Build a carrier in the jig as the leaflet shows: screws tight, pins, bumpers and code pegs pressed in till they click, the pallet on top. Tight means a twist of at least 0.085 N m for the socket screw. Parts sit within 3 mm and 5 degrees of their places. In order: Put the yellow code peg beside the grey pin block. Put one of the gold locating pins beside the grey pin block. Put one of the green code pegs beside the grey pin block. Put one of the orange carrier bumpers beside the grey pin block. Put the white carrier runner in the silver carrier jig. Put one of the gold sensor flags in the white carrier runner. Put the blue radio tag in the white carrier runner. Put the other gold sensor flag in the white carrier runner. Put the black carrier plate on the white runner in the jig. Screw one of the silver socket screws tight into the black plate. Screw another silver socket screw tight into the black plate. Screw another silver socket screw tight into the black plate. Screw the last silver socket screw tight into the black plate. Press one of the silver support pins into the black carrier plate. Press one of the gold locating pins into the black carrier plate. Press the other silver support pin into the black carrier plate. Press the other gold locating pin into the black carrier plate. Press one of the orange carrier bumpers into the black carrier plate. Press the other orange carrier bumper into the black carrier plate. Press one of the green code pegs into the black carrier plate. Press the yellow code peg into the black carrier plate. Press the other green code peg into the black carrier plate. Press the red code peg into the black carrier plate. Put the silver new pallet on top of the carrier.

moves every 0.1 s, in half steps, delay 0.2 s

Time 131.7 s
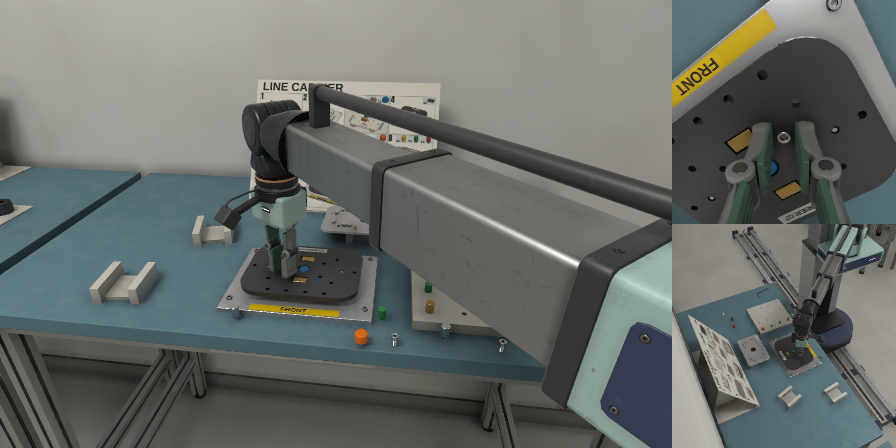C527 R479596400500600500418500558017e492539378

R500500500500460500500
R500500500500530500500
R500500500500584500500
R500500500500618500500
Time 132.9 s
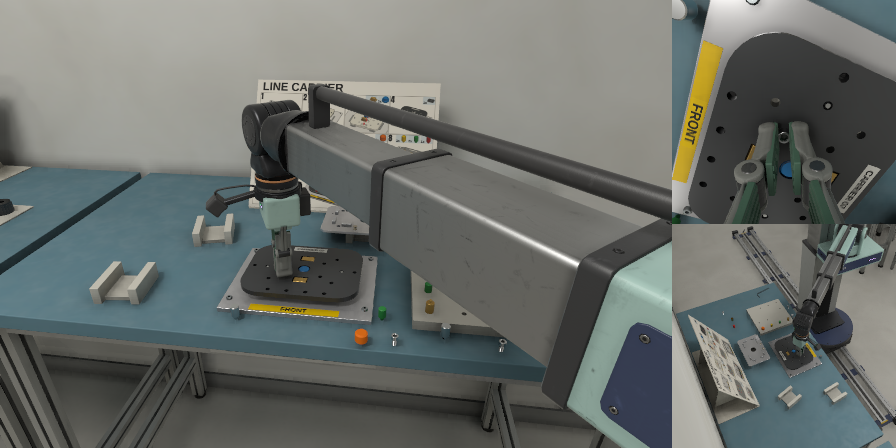C527 R479596400500600500480500598008e492539378

R500500500500638500500
R500500500500638500500
R500500500500638500500
R500500500500638500500
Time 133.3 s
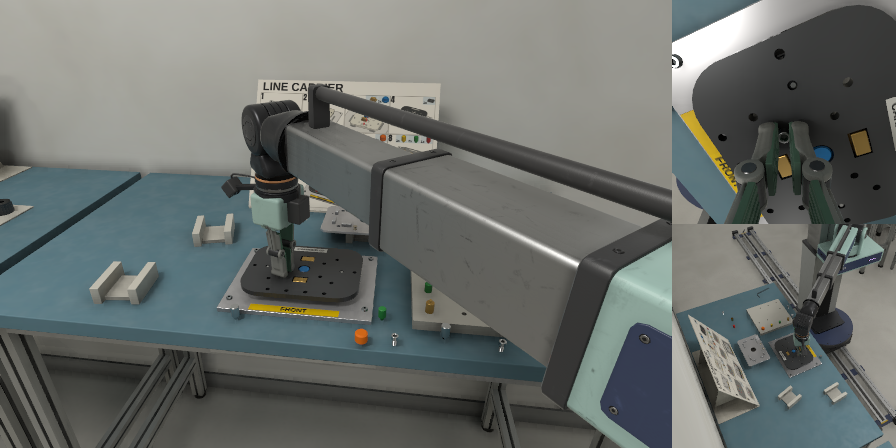C527 R479596400500600500547500588008e492539378

R500500500500638500500
R500500500500638500500
R500500500500636500500
R500500500500636500500
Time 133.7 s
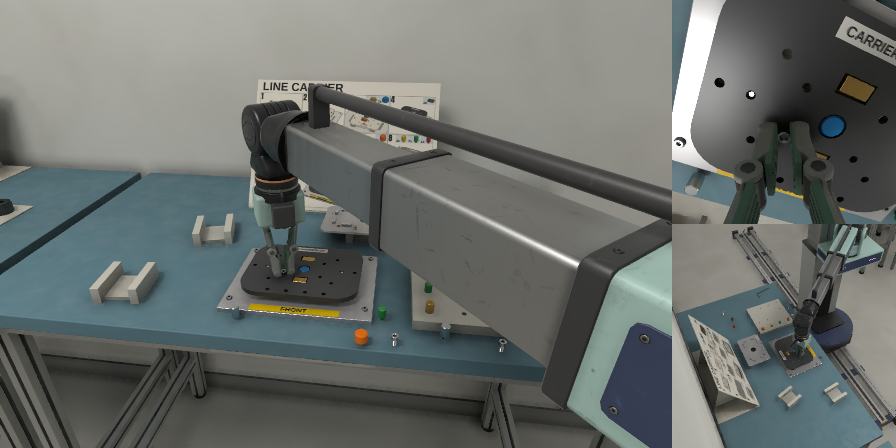C527 R479596400500600500598500519009e492539378

R500500500500630500500
R500500500500594500500
R500500500500552500500
hold
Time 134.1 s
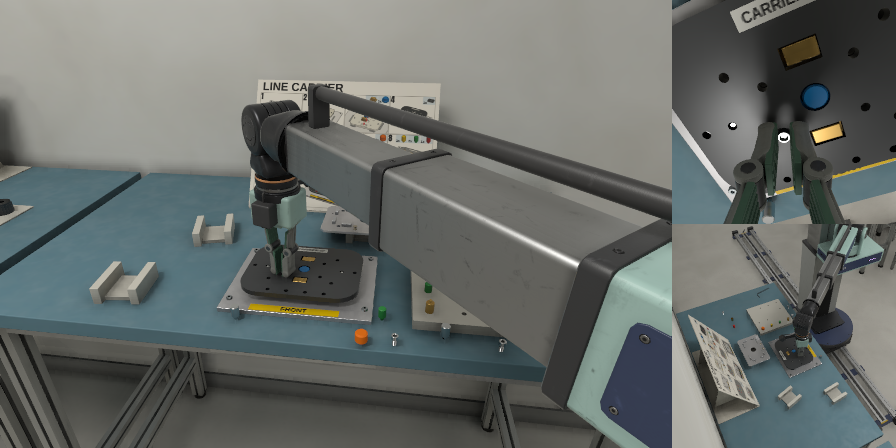C527 R479596400500600500584500445009e492539379

hold
hold
hold
hold
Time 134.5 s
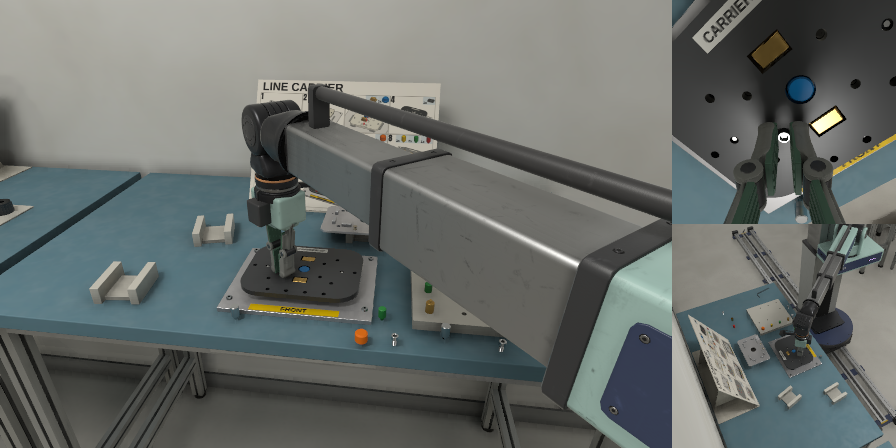C527 R479596400500600500569500428009e492539379

hold
R500502500
hold
hold
R500502500500542500500
R500502500500578500500
R500502500500578500500
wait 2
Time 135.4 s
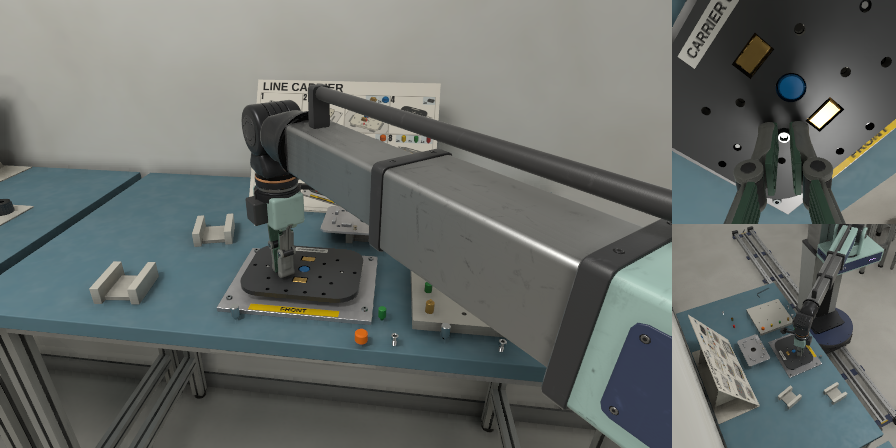C527 R479596400500600500549500413008e492539379

hold
hold
hold
R500502500500500500515
R500502500500500500512
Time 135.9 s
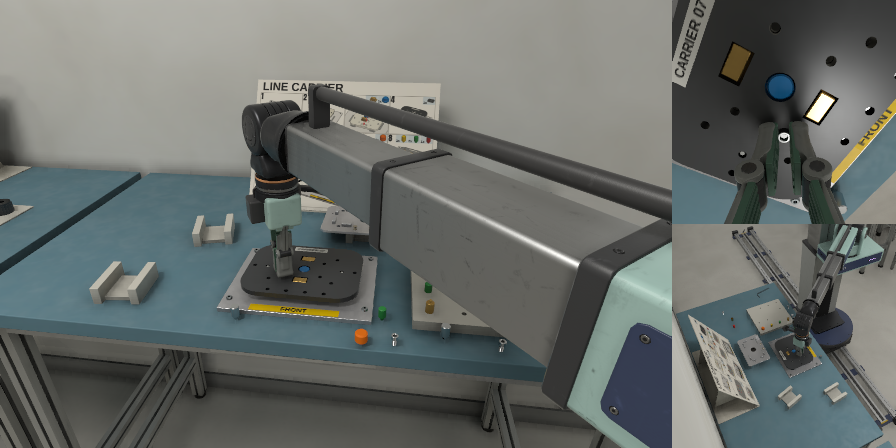C527 R479596400500600500537500407008e492539379

hold
hold
hold
hold
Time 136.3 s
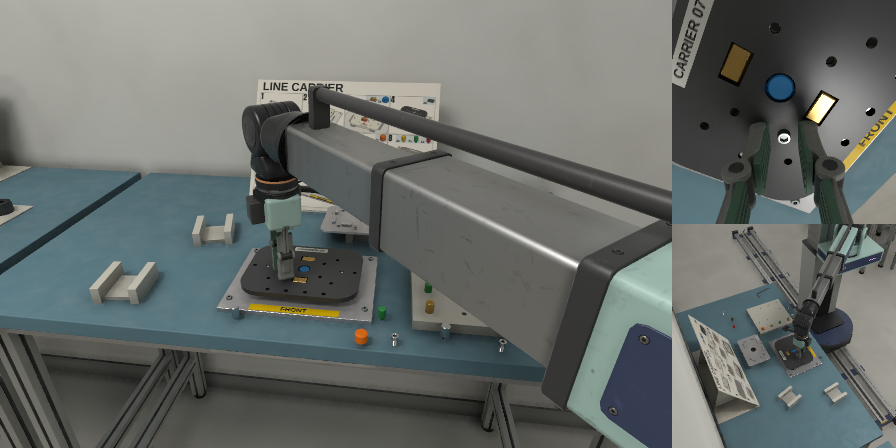C527 R479596400500600500537500407021e492539379

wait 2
R503484499
R507472494500498500500
R516468487500482500500
R524474478500464500504
R536482470500440500500
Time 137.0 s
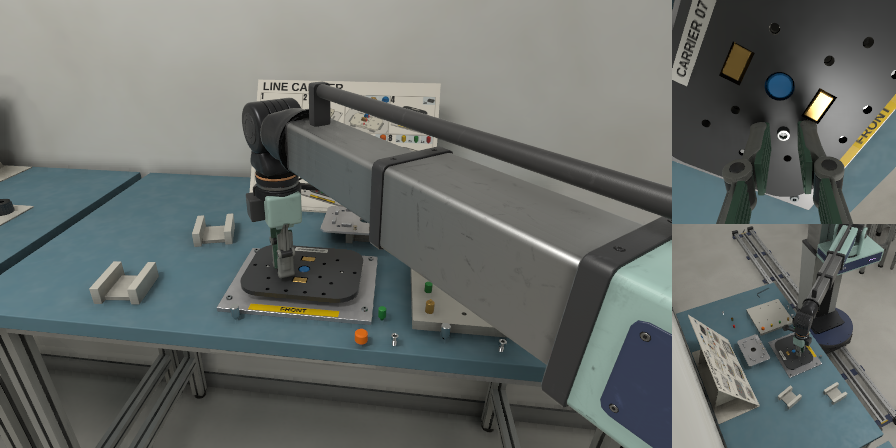C527 R479595400500600500537500407020e493537378

R543488464500424500500
R549492460500414500500
R550494458500410500504
R551496456500408500500
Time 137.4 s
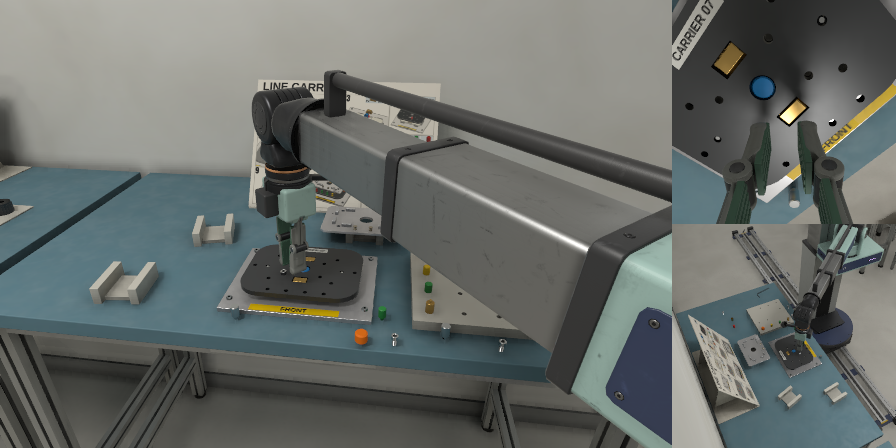C527 R485590395500600500562500422020e498534374

R553498457500408500500
R553500457500408500500
R553500457500408500500
R551500456500408500500
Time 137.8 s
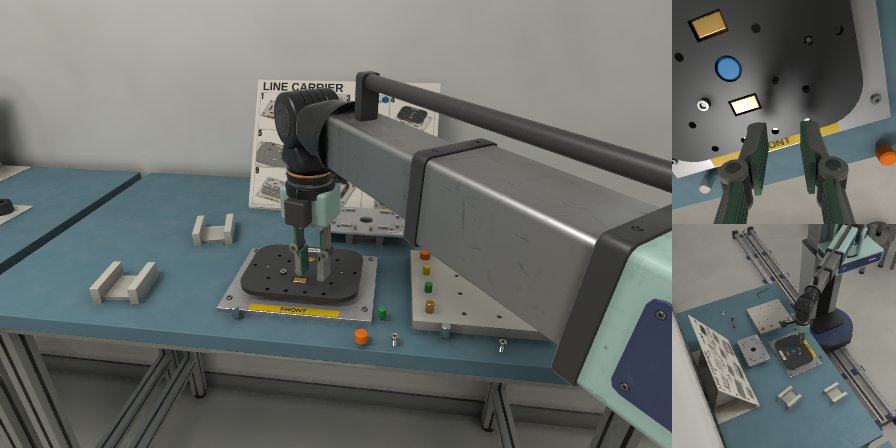C527 R493590388500600500593500463024e506534366

R551500456500408500500
R553500457501408498500
R553500457501408498500
R553502457501408498500
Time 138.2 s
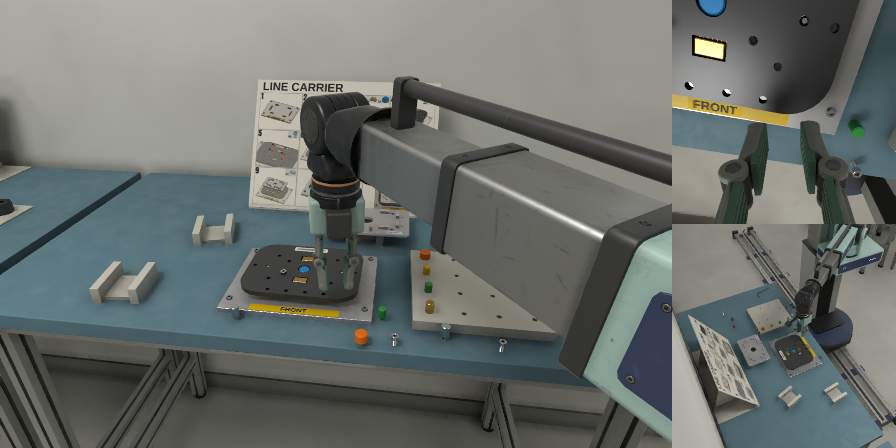C527 R502590381499600500599501515024e514534359

R550502458498408499500
R550506458498408499500
R550508458498408499500
R549514460500412500500
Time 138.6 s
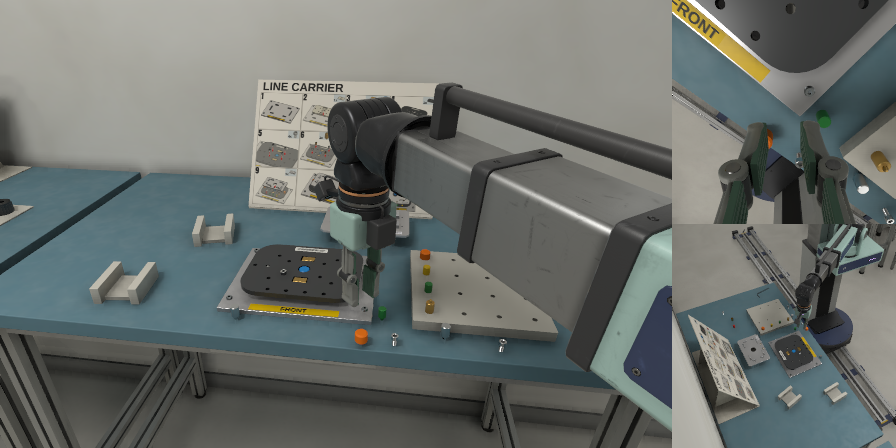C527 R511590374500600500577500563024e522534351

R543518464500420500500
R530522474500434500500
R520522484500450500500
R510516491500470500500
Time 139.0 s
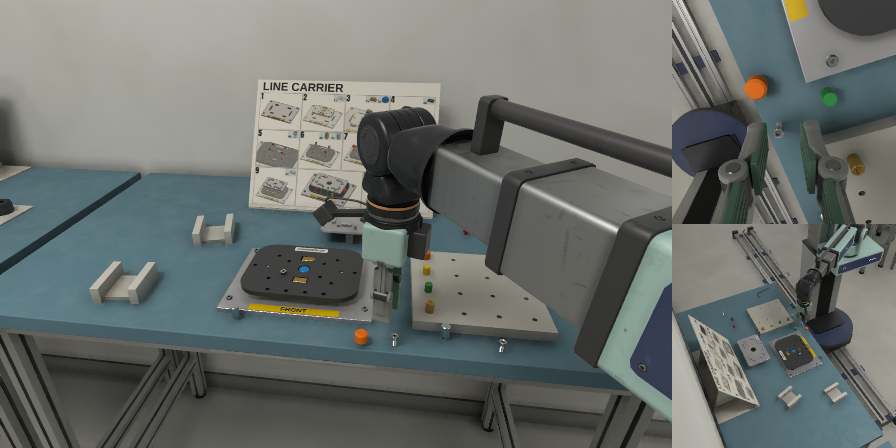C527 R518591368500600500542500591024e529536344

hold
hold
hold
hold
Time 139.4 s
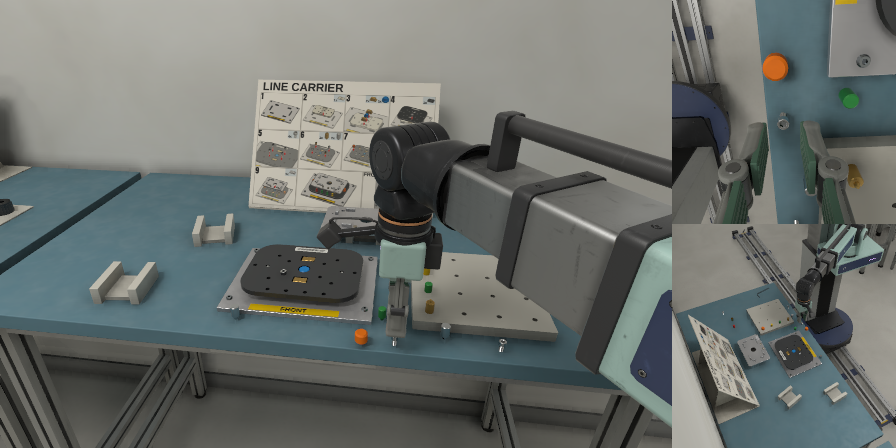C527 R521595365500600500515500599024e532538342

R500510500
R500520500
R500528500
R500528500
hold
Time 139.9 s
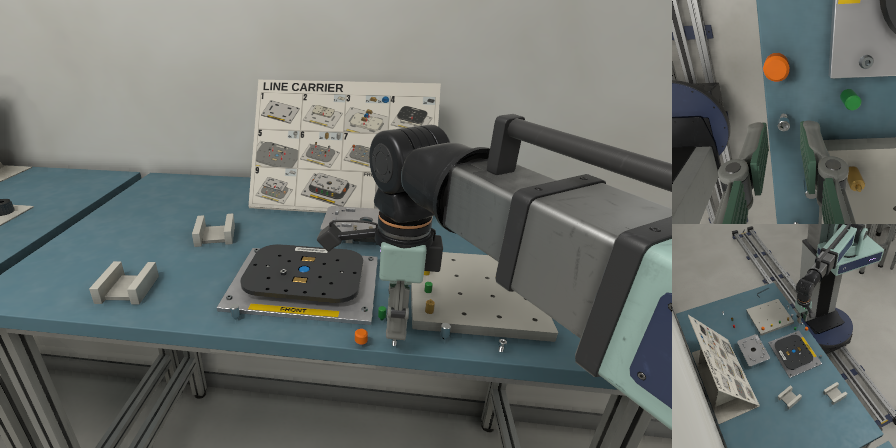C527 R521596365500600500515500599024e532539342

hold
R500502500
R500502500500498500476
hold
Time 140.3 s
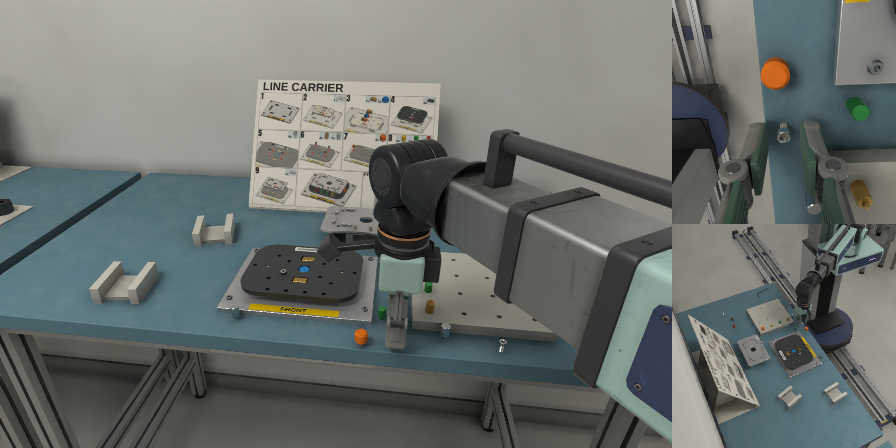C527 R521599365500600500515500599024e532542342

hold
hold
hold
hold
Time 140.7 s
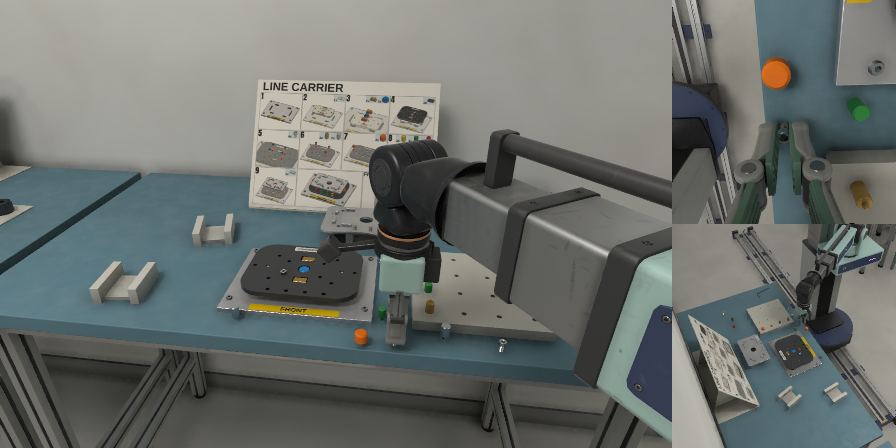C527 R521600365500600500514500599008e532542342

R497482501500498500500
R496464505500490500500
R489448515500468500500
R483444530500444500500
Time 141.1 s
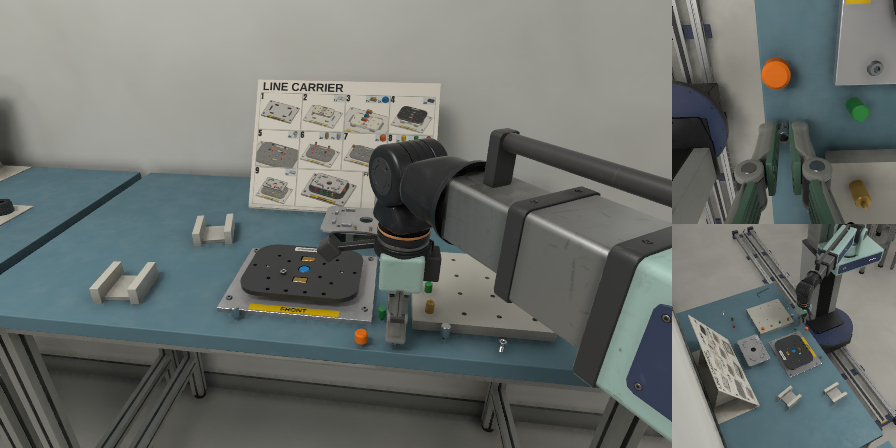C527 R521598365500600500513500599008e532542342

R471454549500424500500
R463464563500414500500
R458478571500408500500
R456486575500406500500
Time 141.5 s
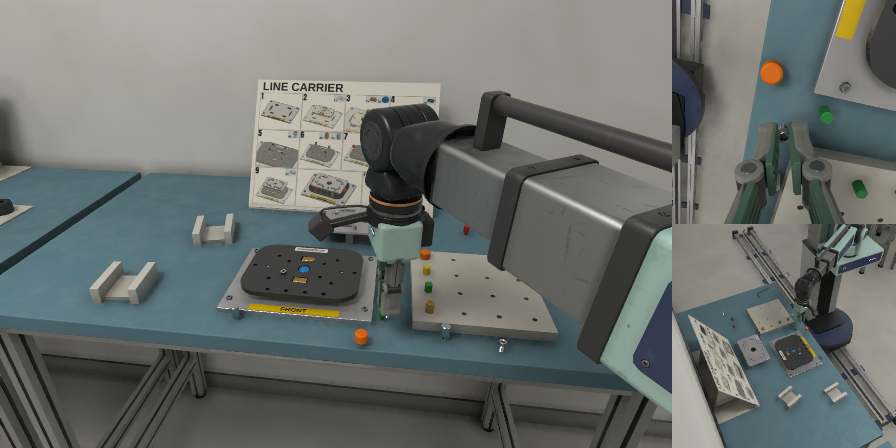C527 R518590370500600500481500598008e529535346

R456492575500406500500
R456496575500406500500
R456500575500406500500
R456500575500406500500
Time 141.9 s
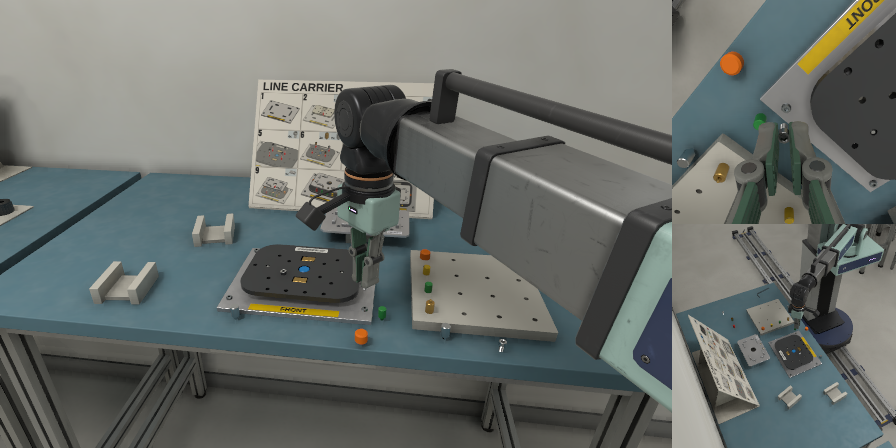C527 R511587382500600500434500575008e522532358

R455502577502406501500
R456502575502408501500
R457506573502412501500
R460508566500418500500
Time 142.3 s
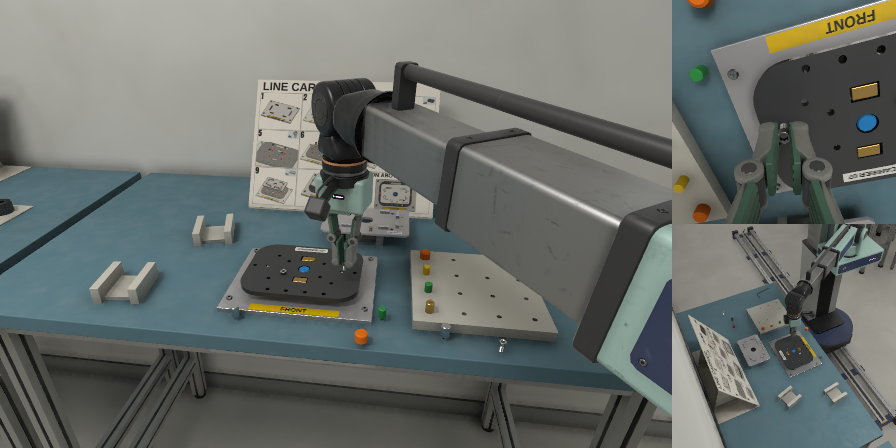C527 R503587395500600500405500530008e515532371

R469510554500432500500
R478512538500448500500
R489510521500468500500
hold
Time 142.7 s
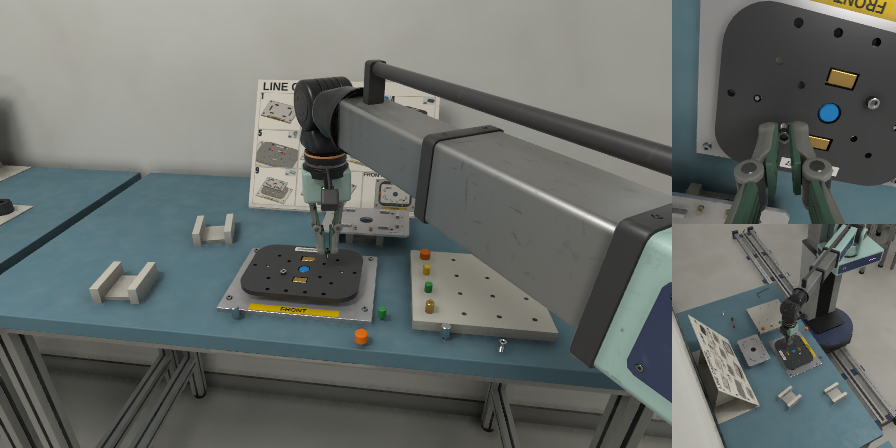C527 R497589406500600500401500485008e508533382

hold
hold
hold
R500510500
R500520500
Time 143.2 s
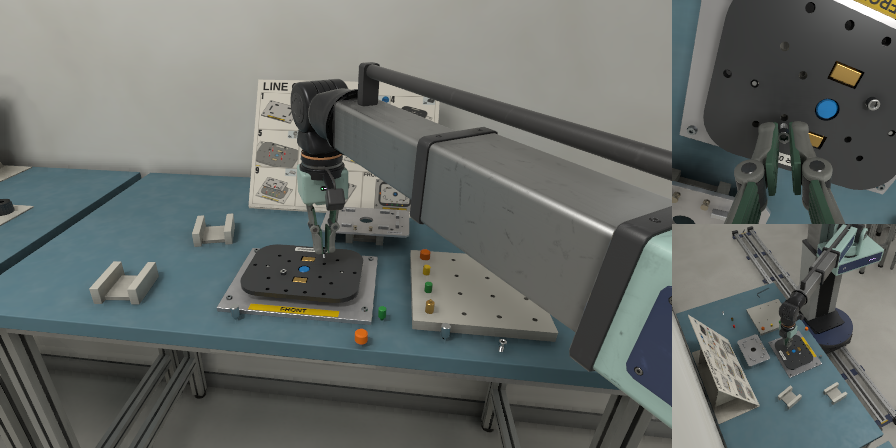C527 R496590407500600500403500475008e507534385

R500526500
R500524500
R500520500
R500518500
